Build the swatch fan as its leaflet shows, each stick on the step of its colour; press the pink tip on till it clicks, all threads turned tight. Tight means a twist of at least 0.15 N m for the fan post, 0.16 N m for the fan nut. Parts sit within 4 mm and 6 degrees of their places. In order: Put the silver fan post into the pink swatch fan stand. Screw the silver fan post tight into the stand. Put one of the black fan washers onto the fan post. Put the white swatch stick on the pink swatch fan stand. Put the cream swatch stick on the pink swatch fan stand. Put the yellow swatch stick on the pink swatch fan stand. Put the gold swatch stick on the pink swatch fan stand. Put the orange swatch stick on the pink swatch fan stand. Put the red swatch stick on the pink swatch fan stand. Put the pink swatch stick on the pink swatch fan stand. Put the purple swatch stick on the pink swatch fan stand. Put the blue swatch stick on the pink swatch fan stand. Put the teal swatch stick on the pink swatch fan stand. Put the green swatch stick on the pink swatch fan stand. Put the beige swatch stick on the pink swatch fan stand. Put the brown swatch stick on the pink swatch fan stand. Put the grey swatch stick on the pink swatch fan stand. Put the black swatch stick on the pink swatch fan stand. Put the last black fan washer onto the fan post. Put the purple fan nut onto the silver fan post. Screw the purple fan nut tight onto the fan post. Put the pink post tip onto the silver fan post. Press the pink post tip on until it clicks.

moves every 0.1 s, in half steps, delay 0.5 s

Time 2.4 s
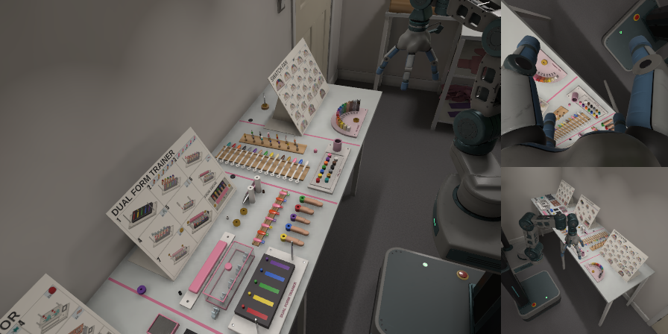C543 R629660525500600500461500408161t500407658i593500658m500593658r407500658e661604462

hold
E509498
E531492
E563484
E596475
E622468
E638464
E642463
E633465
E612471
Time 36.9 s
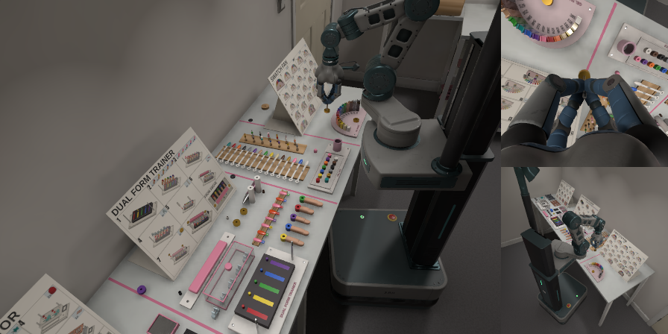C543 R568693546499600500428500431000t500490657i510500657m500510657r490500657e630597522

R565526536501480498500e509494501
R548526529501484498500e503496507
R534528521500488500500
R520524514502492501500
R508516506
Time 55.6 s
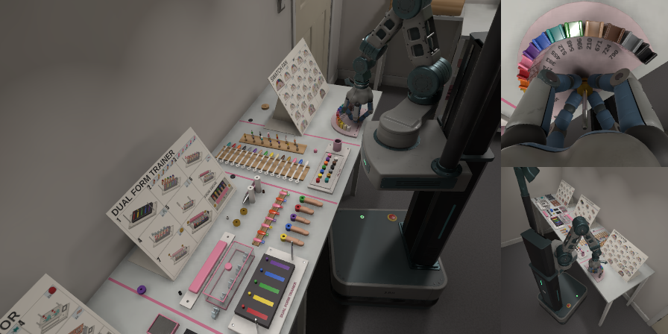C543 R601731562500600500593500462020t500481658i520500657m500520657r481500657e625602537

Rt500499500i501500500m500501500r499500500
Rt500497500i503500500m500503500r497500500
Rt500495500i505500500m500505500r495500500
Rt500493500i507500500m500507500r493500500
Ri504500500m500504500r495500500
Rt500497499
R500500500500498500500t500500499
R500498500500480500500
R500496500500454500500
R500498500500428500500
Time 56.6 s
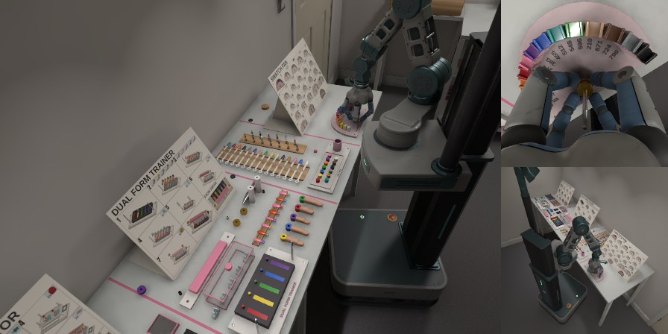C543 R601731562500600500593500462034t500473658i527500658m500526658r474500657e625602537

R500500500500408500500e504502498
R500500500500398500500
R501498498500394500500
R500498500500394500500
R497500500500396500500
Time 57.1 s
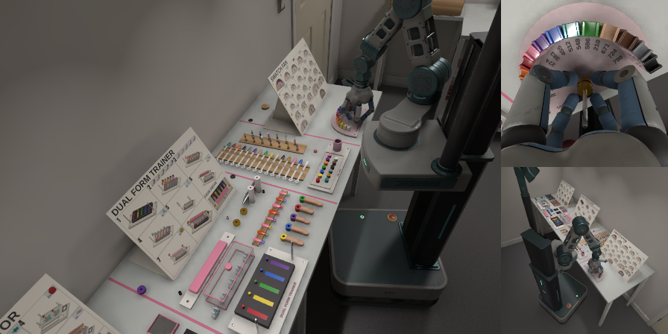C543 R601730562499600500599500485035t500473657i527500658m500527657r473500657e625602537

R498500499502396501500
R500500500502394501500e504502498
R502500501500394500500
R500500500501396498500
R500500500501396498500
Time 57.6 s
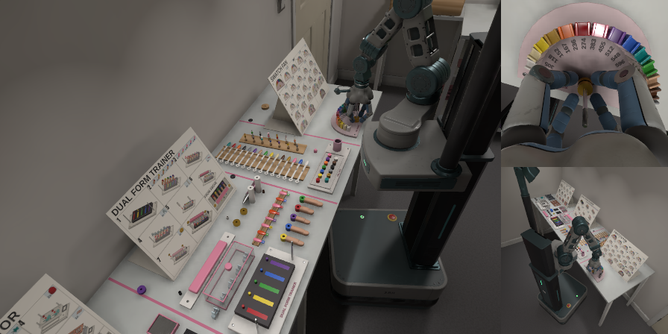C543 R601730562500600500570501571035t500473657i527500658m500527657r473500657e625602537

R500500500500396500500
R501500498500396500500e504502498
R500500500500394500500
R500500500500394500500
R499500502500396500500
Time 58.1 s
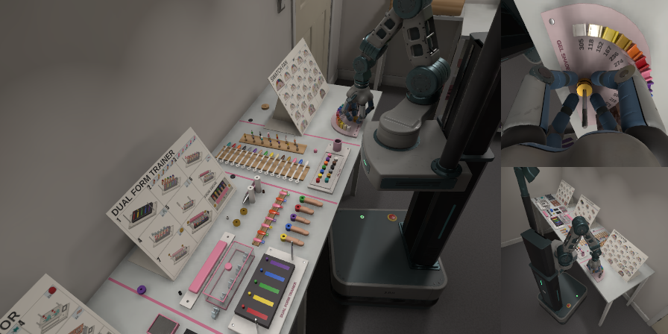C543 R600730562500600500481500598035t500473657i527500658m500527657r473500657e625602537

R500500500500396500500
R501500498503396500500
R500500500503394500500e505504493
R498500499500394500500
R500500500500396500500
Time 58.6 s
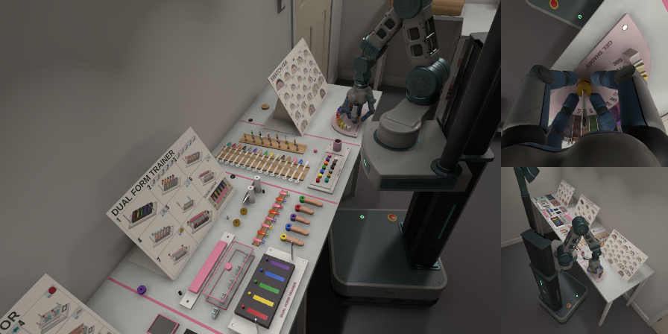C543 R600730562499600500405500531035t500473657i527500658m500527657r473500657e625602537

R499500502500396500500
R500500500501396498500
R501498498500396500500
R500500500500394500500
R500500500502396501500
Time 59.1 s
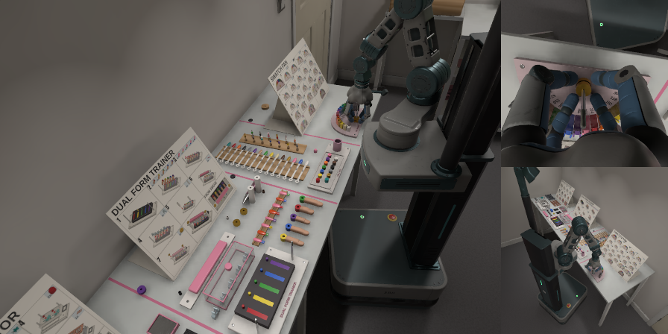C543 R601730561499600500416499446035t500473657i527500658m500527657r473500657e626602537

R500500500502412501500
R500500500500434500500
R500500500500462500500
hold
hold
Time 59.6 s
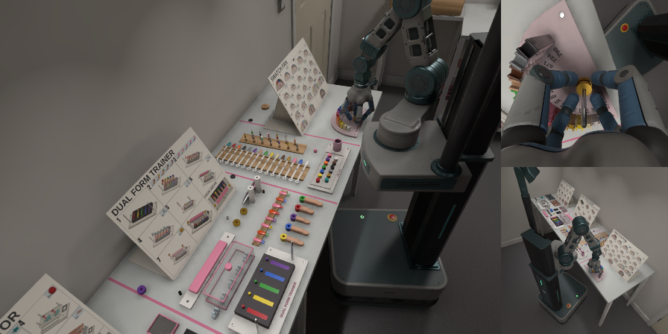C543 R601730562500600500497500400035t500473657i527500658m500527657r473500657e625602537

hold
hold
hold
hold
R500502500
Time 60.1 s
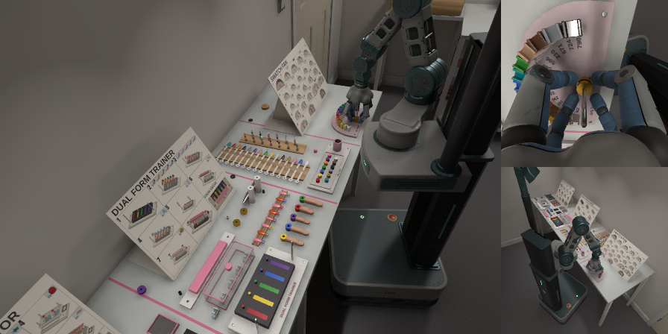C543 R601730562499600500537500407035t500473657i527500658m500527657r473500657e625601537

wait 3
R499500502501500498500t500504500i494500500m500495500r504500500e505504496
hold
Rt500504500m500495500r504500500
R500502500500504500500t500504500i494500500m500495500r504500500
R500502500500524500500t500504500i494500500m500495500r504500500
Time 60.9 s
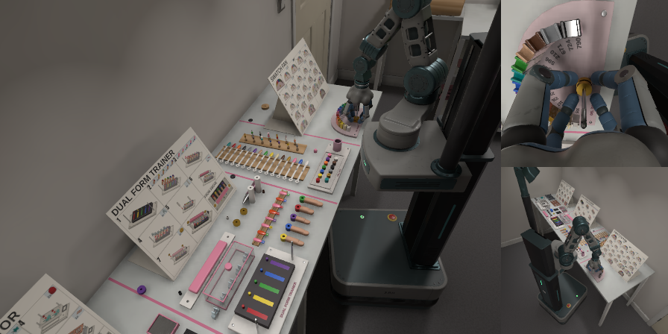C543 R601731562499600500537500407035t500473657i527500658m500527657r473500657e625602538

R500500500500548500500t500504500i499500499m500499500r504500500
R500500500500574500500t500499500r501500500
R500500500500594500500t500503499i493500497m500494497r504500498
R500500500500602500500t500505497i487500495m500488495r508500496e503502500
R500500500500604500500t500509496i485500494m500486493r512500494
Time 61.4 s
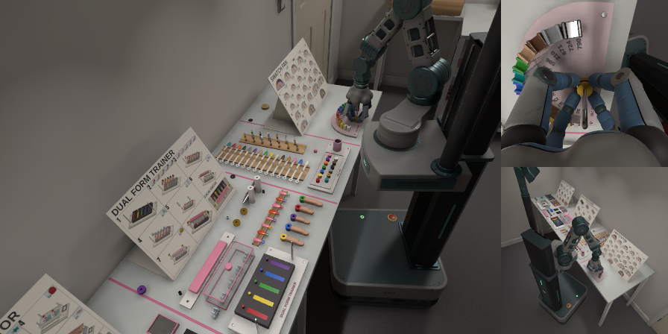C543 R601731562500600500536500407025t500478657i522500658m500521658r478500657e625602537

R499498502500606500500m500487494
R499500502500606500500t500507497
R499498502500606500500
R500498500500606500500
R500500500500604500500
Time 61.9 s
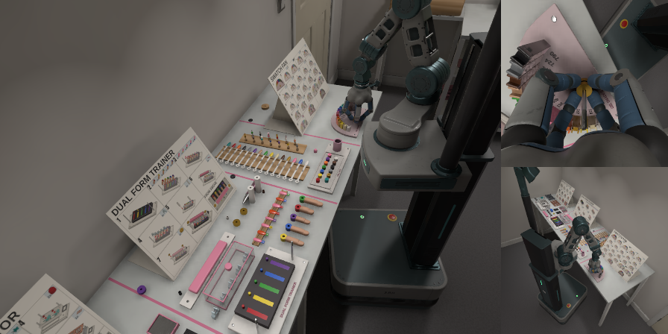C543 R601731562500600500458500409021t500480657i519500658m500519657r480500657e625602537

R500498500500600500500
R500498500500576500500e508502496
R500498500500550500500
R500498500502538501500
R500500500500536500500t500506497i489500495m500489495r509500495
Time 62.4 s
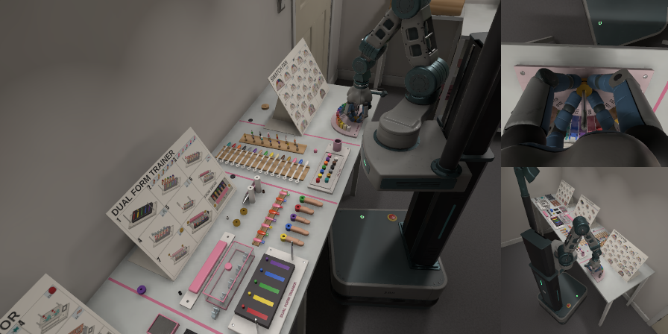C543 R601731562500600500403500474020t500480657i519500658m500519657r480500657e624602538

R500498500500534500500t500505498i491500496m500491496r507500497
R500498500500538500500
R500498500500562500500
R500498500500590500500r508500496e504502498
R500498500500602500500i490500496m500490496r509500496
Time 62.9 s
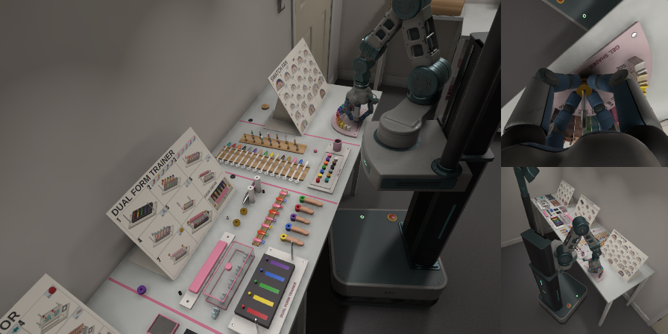C543 R601731562500600500407500537020t500480657i519500658m500519657r480500657e624602538

R500498500500604500500t500506497i489500495m500489495r511500495
R500500500500606500500t500507496i487500494m500487494r512500494
R500498500500606500500e505500496
R500498500500604500500t500507497
R501498498500604500500
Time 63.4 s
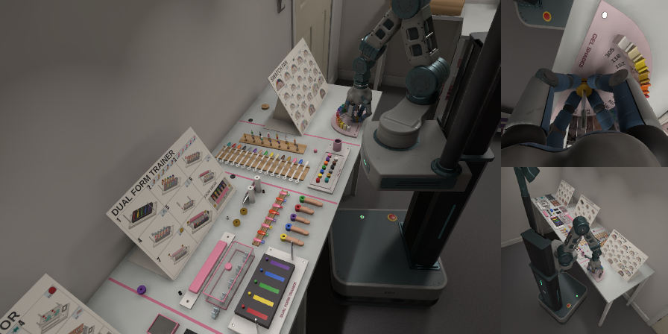C543 R600731562500600500438500579020t500480657i519500658m500519657r480500657e624602538

R500498500500606500500
R500498500500606500500
R500498500500604500500
R500498500500604500500
R498498499500606500500
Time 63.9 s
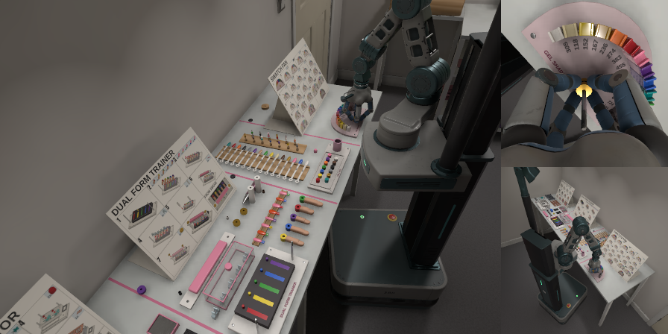C543 R601731562500600500539500592020t500480657i519500658m500519658r480500657e624602538

R498498499500602500500
R498498499500586500500
R498498499500564500500
R498498499500536500500
hold
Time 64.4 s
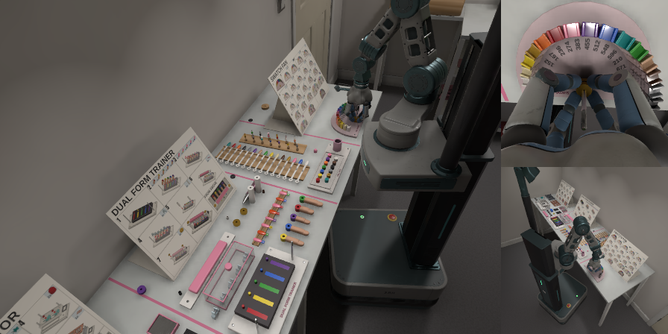C543 R601731562500600500596500529020t500480657i519500658m500519658r480500657e624602538

hold
hold
Rt500503498i494500497m500493497r506500497
Rt500499500i499500500m500499500r499500500
Rt500498500i502500500m500502500r498500500
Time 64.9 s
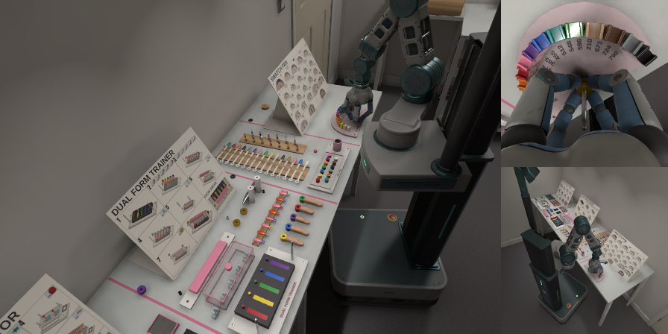C543 R601731562500600500593500462020t500480657i519500658m500519658r480500657e623601539

Rt500496500i504500500m500504500r496500500
Rt500494500i507500499m500507499r494500500
Rt500496500i507500499m500507499r496500500
Ri504500500m500504500
Rt500499501m500501500
R502500501500488500500
R502500501500464500500e514506490
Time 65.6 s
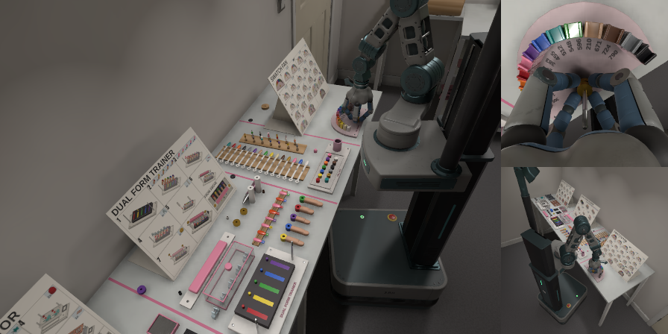C543 R600731562500600500592500462026t500477657i522500658m500522658r477500657e623601539

R500500500500438500500r499500501e519512487
R501498498500414500500
R500500500500400500500e505504496
R499500502500396500500
R500500500500396500500
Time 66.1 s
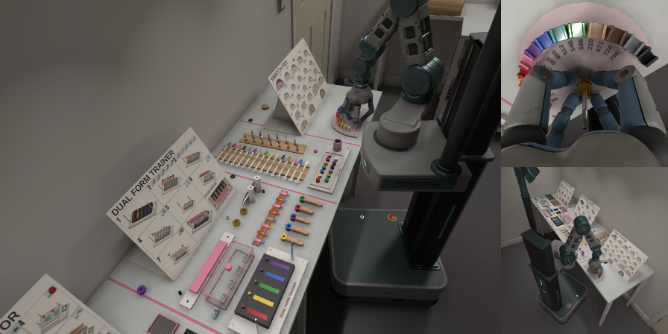C543 R600731562500600500596500473035t500473658i527500658m500527657r474500657e624602538

R500500500500396500500
R500500500500394500500
R500500500500394500500
R500500500500396500500
R500500500500396500500e504502498
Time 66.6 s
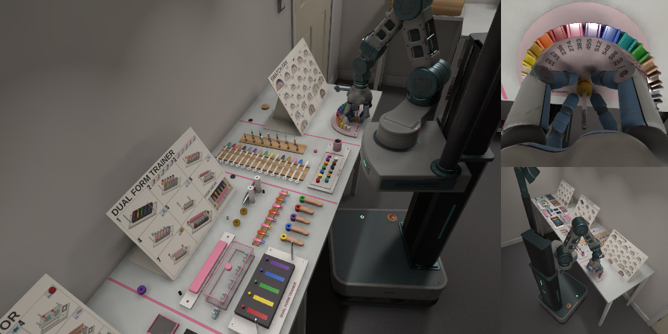C543 R601731562500600500587500549035t500473658i527500658m500527657r473500658e625603537

R500500500500396500500
R501500498500396500500
R497500500500394500500
R500500500498394499500
R501500498501396498500e501502498
